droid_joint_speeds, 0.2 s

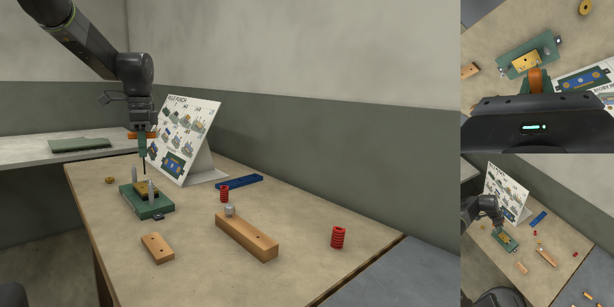R joints -59 39 78 0 63 -113, 390 421 137, 0 0 -100, 14 99 0, 16. Torso joints 485. Base. Camera 330 -331 342, 38 88 -28, 92 -39 2

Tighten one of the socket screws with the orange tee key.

[-0.01, 0.06, 0.03, 0.00, -0.09, -0.14, 1.00, 0.000, 0.000, 0.000, 0.00]
